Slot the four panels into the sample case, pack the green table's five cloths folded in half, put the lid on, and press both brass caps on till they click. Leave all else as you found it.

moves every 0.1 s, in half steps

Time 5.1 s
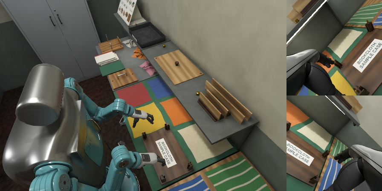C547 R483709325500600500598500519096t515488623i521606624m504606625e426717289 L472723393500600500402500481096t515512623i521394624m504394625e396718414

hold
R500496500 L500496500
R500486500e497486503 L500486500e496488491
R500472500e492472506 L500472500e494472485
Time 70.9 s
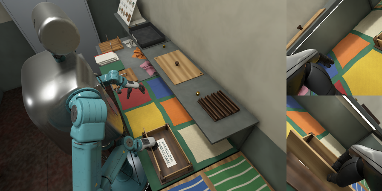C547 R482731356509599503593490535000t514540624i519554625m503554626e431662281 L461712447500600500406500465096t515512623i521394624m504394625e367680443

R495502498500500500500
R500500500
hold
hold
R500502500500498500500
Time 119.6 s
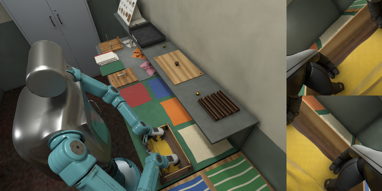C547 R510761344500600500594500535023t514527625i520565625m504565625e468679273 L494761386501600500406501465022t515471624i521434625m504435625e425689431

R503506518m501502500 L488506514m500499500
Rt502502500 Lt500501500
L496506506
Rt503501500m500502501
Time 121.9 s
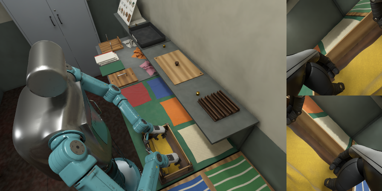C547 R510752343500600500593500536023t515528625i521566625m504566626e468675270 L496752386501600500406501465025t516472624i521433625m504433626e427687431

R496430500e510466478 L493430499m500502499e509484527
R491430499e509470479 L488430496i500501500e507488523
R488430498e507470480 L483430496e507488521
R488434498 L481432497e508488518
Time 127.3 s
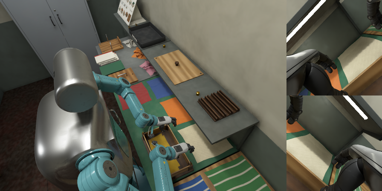C547 R528734349524597509590474534062t515508625i521585626m504585626e496684262 L512734391524597509410526466062t515492624i521415625m504415625e442685442

R500498500 L500498500
Re506512498 Le504512505
R500498500e510520498 Le508520508
Re512526497 Le509526507
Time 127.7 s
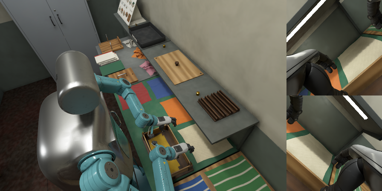C547 R527734348524597509590474534062t515508625i521585626m504585626e497687262 L512734391524597509410526466062t515492624i521415625m504415625e443687443

Re513528499 Le509528507
Re513532501 Le512530508
Re513532501 Le514530507
Re513530501 Le513530505
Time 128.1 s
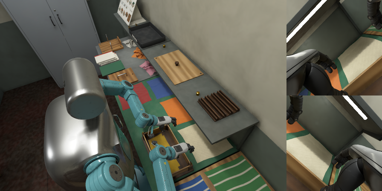C547 R527734349524597509590474534062t515508625i521585626m504585626e500693262 L512734391524597509410526466062t515492624i521415625m504415625e445693444

R500500500e512528504 L500500500e512528504
R500502500e510522502 Le510522504
Re508516503 L500502500e508516503
Le504510500
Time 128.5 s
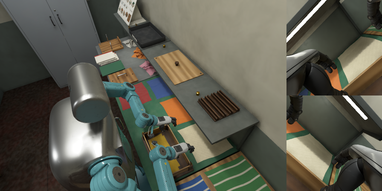C547 R527734349524597509590474534062t515508625i521585626m504585626e502698262 L512734391524597509410526466062t515492624i521415625m504415625e447698445

hold
L500500500
hold
hold
R516506506501500497500 L515504505501500497500
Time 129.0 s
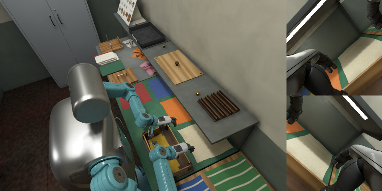C547 R528734349525596509590474534062t515508625i521585626m504585626e502698262 L512734391524597509410526466062t515492624i521415625m504415625e448698445

R533508512502500495500 L533508512502500495500
R553512517503500492500 L553512517503500492500
R568514522503500492500 L566514522502500490500
R575518525503500492500 L575518525502500490500e520488496
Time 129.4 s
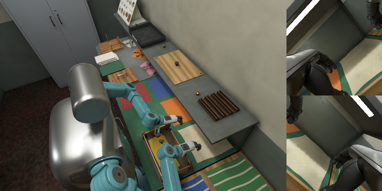C547 R540737353530595511589469533062t515508625i521585626m504585626e504698265 L524737395530595512411532466062t515492624i521415625m504415625e449698444

R580524525503500492500e516494524 L581524527503500492500e525488492
R583532526e517494530 L581532527501500497500e524490486
R580538525501500502500e517496536 L580538525499502503500e526492478
R575546525498500510500 L577544524497502508500e530492474
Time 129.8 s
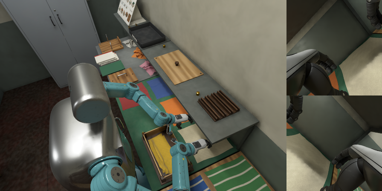C547 R557744358530595511589468533063t515508625i521585626m504585626e507697271 L541744401530595512411532467062t515492624i521415625m504415625e455695441

R575550523495500515500 L573552524493500514500e535490466
R570554523493500520500 L570556523491500519500e541488459
R565554521490500524500 L566554522490500524500e546484450
R553548519490500524500 L552548520490500524500e543482447
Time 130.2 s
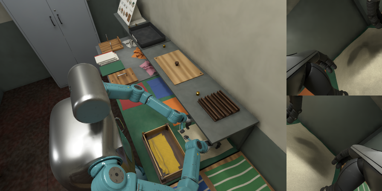C547 R571756362515599505593484534063t515508625i521585626m504585626e512695284 L555756405515599506408516465062t515492624i521415625m504415625e464693432

R539538516492500523500 L538538514490500522500e539480449
R526528511494500518500 L528526510492500518500
R518520508496500512500 L520520507495500513500
R515516505498500510500 L515516505497500508500
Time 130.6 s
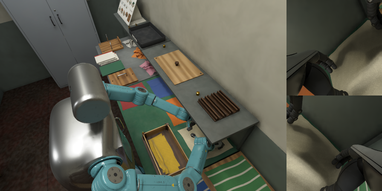C547 R576762364503600501594497535063t515508625i521585626m504585626e514692296 L560762407502600501407503465062t515492624i521415625m504415625e471689422

R510514504497500508500 L508518503497500508500
R505514502 L505514502
R501512502 L503512501
R500508500 L500508500
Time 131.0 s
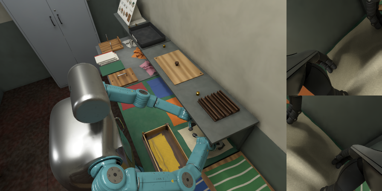C547 R577764365500600500594500535062t515508625i521585626m504585626e514691300 L561764407500600500406500465062t515492624i521415625m504415625e473688416

R500506500 L500506500e504494498
Rm501501500 L500504500
R499506498 Lm501500500
Rm501502500
Rt500501500
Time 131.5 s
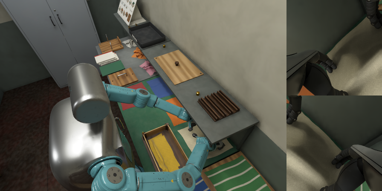C547 R577764365500600500594500535063t515508625i522586626m504585625e514692301 L561765407500600500406500465062t515492624i521415625m504415625e474687416

hold
Rm500502500 L500504500i499499500
L500506500m500499501
R500508500t500501499
Ri499500499
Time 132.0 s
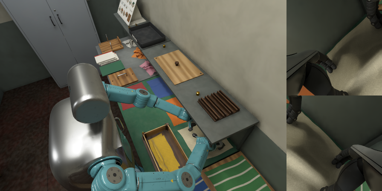C547 R577764365500600500594500535063t515508624i521586626m504585625e514692301 L561765407500600500406501465063t515492624i521414625m504415625e474687415

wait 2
Rt500505500i500496500m500498500 Lt500496500i501503500m500502500
Rt500507501i500494501m500496501 Lt500494500i501505500m500505500
Rm500495501
Ri500495500 Lt500494500i500505500
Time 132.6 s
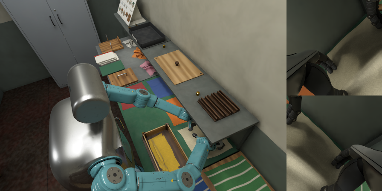C547 R578764365501600500594499535058t515510624i521582626m504583626e514692301 L562765408500600500406501465057t515490624i521418625m504417625e474687415

Ri500495500m500495500 L497506499i500505500m500505500
R497508499i500495500m500495500 Lt500495500i500505500
Ri500495500m500499500 Li500505500m500505500
Ri500495500 Lt500495500i500505500m500505500
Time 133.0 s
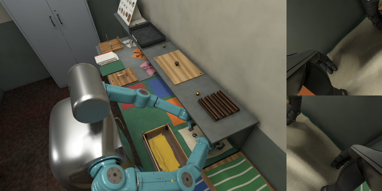C547 R578764365501600500594499535054t515510625i521576625m504583626e514692301 L562765407500600500406501465051t515487624i521422626m504419625e474687416

Ri500495500 Li500505500m500505500
Rt501500500i500495500 Lt500495500i500505500m500505500
Ri500495500 Li500506500m500505500
Ri500494500 Lt500495500m500505500
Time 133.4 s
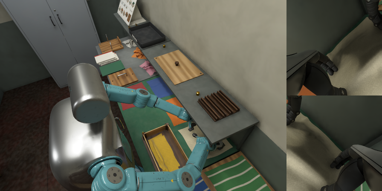C547 R578764365501600500594499535053t515510625i521572626m504583626e514692301 L562764407501600500406501465045t515484624i521424626m504424625e474687416

Ri500494500 Li500502500m500505500
Ri500498500 Lt500495500m500505500
Rt501512499i500491498m500496499 Lt500495500m500505500
Rt501523497i500484496m500492499 Lt500495500m500505500
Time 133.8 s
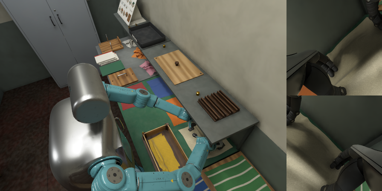C547 R578764365501600500594499535048t515512624i521569626m504581625e514692301 L562764407500600500406500465040t515482625i521424626m504430625e474687416

Rt502531493i500478493m500489497 Lt500494500m500505500
Rt503531493i500483494m500490498 Lt500494500m500505500
Rt502522494i499488496m500490498 Lt500497500m500505500
Ri499492499m500490499 Lt500498500m500505500
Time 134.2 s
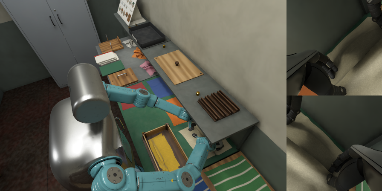C547 R577765365500600500594500535008t516538620i520552621m504569623e514692301 L561764407500600500406500465036t515481625i521424626m504436625e474687416

Rt501511497i499491498m500492499 Lm500505500
Rt501513496i500488497m501493500 Lt500498499m500506499
Rt502515495i500487496m501494500 Lm500506499
Rt502516494i500486495m500494500 Lm500505500
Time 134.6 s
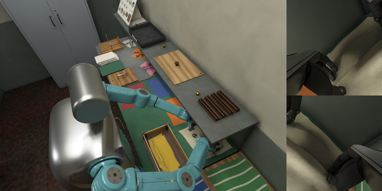C547 R578765365500600500594500535003t516537622i521550623m505560623e514692301 L562764407500600500406500465032t515480624i521424626m504443625e474687416

Rt502518493i498484494m500494499 Lm500504501
Rt502519492i497484494m500495499 Lm500504500
Rt502520492m500496499 Lm500505500
Rt503521492i496484493m500497500 Lt500499500i500502499m500501499
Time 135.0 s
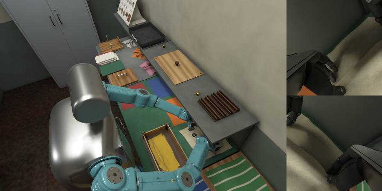C547 R577765366500600500594500535000t513538622i520548624m504554622e514692301 L562764407501600500406501465029t515479624i521425626m504446626e474687416

Ri498482492m500497500 Lt501488498i500509498m501503498
Rt505522491 Lt502477494i499516496m501507496
Rt505523490i498481490m500496499 Lt503470491i499520495m501509496
Rt505524490 Li499515496m500508497
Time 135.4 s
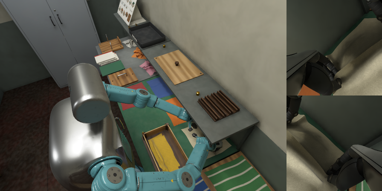C547 R577765365500600500594500535000t513538622i521547624m504553622e514692301 L561765407500600500406500465000t517460620i520441622m505451623e474687415

Rm500496499 Li500510498m500507498
Lt500487495i500508498m500508497
Ri497481490 Lt500486495i500509498m501509497
Lt500485495i500509497m501510497
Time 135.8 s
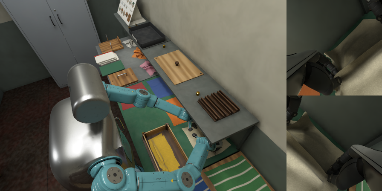C547 R577765365500600500594500535000t513539622i521547625m504552623e514692301 L561765407500600500406500465000t518459620i521443623m505453624e474687415

Lt500485494i500510496
Rt505524490 Lt499484493i500511496m500510496
Lt498483493
Rm500496498 Li499511496
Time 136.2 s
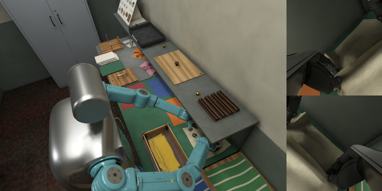C547 R577765365500600500594500535000t513539623i522547625m504553623e514692301 L561765407500600500406500465000t520457621i522443623m504458623e474687415

Lt499483493i499512496
Li499513495
hold
Lt499483492i499514495
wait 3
Lt499482492
hold
hold
Li499515494
hold
hold
Lm501503498
R501504497 L499504498
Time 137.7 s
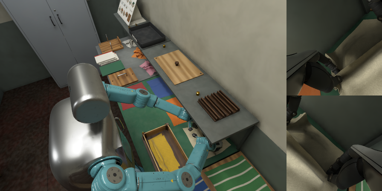C547 R577765365500600500594500535000t513539623i522547625m504553623e514692301 L561765408500600500406500465000t520457621i523443624m504460622e474687416

R501500497 L499498498
R501496497 L499494498
R502490499 L500490500
R500488500 L500488500
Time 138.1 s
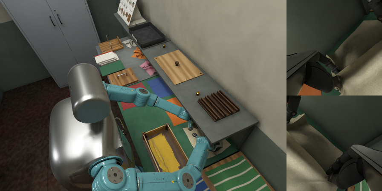C547 R577763365500600500594500535000t512540623i522547625m504553623e514692300 L561763407500600500406500465000t520457622i523443624m504460622e473687418

R500488500501500497500 L500490500501500497500
R500492500 L500494500
L498498501501500497500
hold
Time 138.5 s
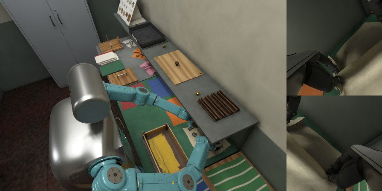C547 R577762365501600500594499535000t512540622i522547625m504553623e514691298 L561762407502600501406502465000t520457622i523443624m504460622e473687420

Rt506523490 L500500500
hold
R499496498501500497500 L500496500
R495490498502500495500 L495488498502500495500
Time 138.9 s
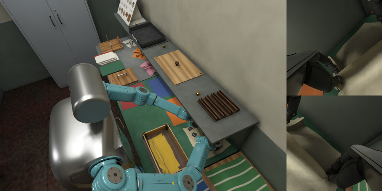C547 R577761365502600501594497535000t512540623i522547625m504553623e514691298 L561761407502600501407502465000t520457622i523443624m504460622e473687420

R490482496504500490500 L490482498504500490500
R487478495505500485500 L485480495505500487500
R484476494506500482500 L484476494506500484500
R484474494508500484500 L484474494506500482500
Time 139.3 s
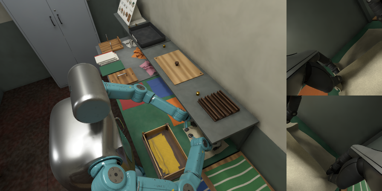C547 R575756364513599505593486535000t512540623i522547625m504553623e514693290 L559756406513599505407514465000t520457621i523443624m504460622e469689428

R488478496505500487500 L488478496505500485500
hold
hold
hold
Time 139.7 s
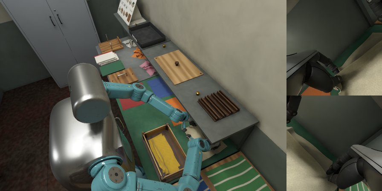C547 R574754364518598506592481534000t512540623i522547625m504553623e513694287 L558754406518598507408519465000t520457621i523443624m504460622e467690431

hold
hold
R495492498503500497500 L495492498501500497500
R490484496503500492500 L488484498502500495500
R482478494504500490500e498498475 L483476496504500490500e488498524
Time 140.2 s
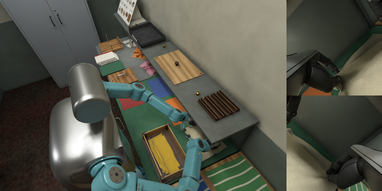C547 R573752363520598508592478534000t512540623i522547625m504553623e512695285 L557752406520598508409521465000t520457621i523443624m504460622e466690433

R479472496504500490500 L479470496505500487500e487498525
R476466495505500487500 L474466496505500487500e483500527
R472464495505500485500 L472464495505500487500e481502527
R469462493505500485500 L470462495505500487500e483500527
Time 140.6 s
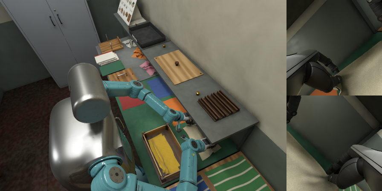C547 R568745362530595511589468533000t512540623i522547625m504553623e511695279 L552745405529595511411532467000t520457621i523443624m504460622e462690439

R469462493504500488500 L470462495505500487500
R470462495504500490500 L470464495504500490500
R467464494503500492500 L467466494503500492500
R465468493502500495500 L465468493501500493500
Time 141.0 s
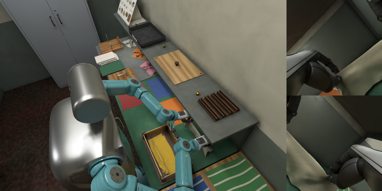C547 R561737361537592514586460532000t512540623i522547625m504553623e510696274 L545737404537592514414540468000t520456621i523443624m504460622e458690444

R462472492500500496500 L462470492502500495500
R459480491499500498500 L459478491500500500500
R459486489499500503500 L459484489500500504500i497515494e492496512
R460490488498500505500 L460490488498498505500e495496509
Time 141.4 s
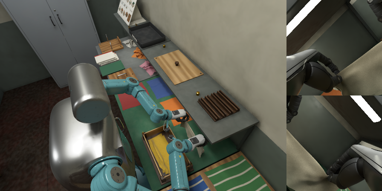C547 R553732359538591514585459532000t512540623i522547625m504553623e508696271 L537732402538591514414541468000t520456621i522442624m504460622e455690447

R465492489498500505500 L466494491498498505500
R473496492498500505500 L473498492500500504500
R482498494 L481498495500500504500
R492500497499500503500
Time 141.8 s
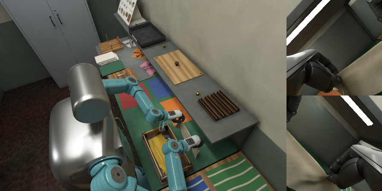C547 R547731357535593513587462533000t512540623i522547625m504553623e507697269 L530731400535593513413538467000t519456621i520443624m504460622e454690448

R497500499
hold
hold
hold
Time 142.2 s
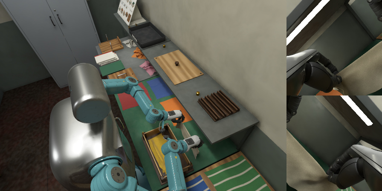C547 R546731357535593513587463533000t512540623i522547625m504553623e507697269 L530731400535593513413537467000t519456621i520443624m504460622e454690448

hold
hold
hold
hold
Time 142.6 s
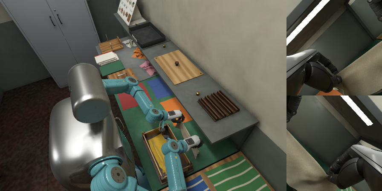C547 R546731357535593513587463533000t512540623i522547625m504553623e507697269 L530731400535593513413537467000t519456621i520443624m504460622e454690448

hold
hold
hold
hold
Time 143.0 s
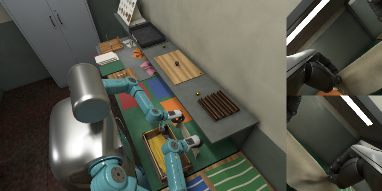C547 R546731357535593513587463533000t512540623i522547625m504553623e507697269 L530731400535593513413537467000t519456621i520443624m504460622e454690448

hold
hold
hold
hold
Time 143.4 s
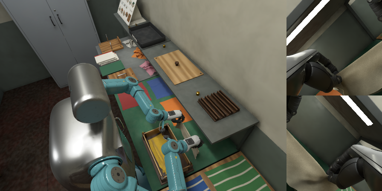C547 R546731357535593513587463533000t512540623i522547625m504553623e507697269 L530731400535593513413537467000t519456621i520443624m504460622e454690448

hold
hold
hold
R484498494 L482498494
R467496488e495500487 L465496489
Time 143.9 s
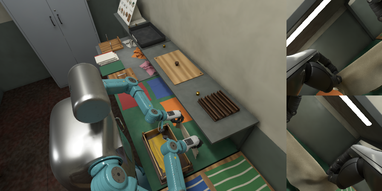C547 R544731357535593513587463533000t512540623i522547625m504553623e507697269 L528730399535593513413537467000t519456621i520443624m504460622e454690448

R458494483e494500485 L459494485
R462496486 L462496486
R477498492 L476498490
R492500497
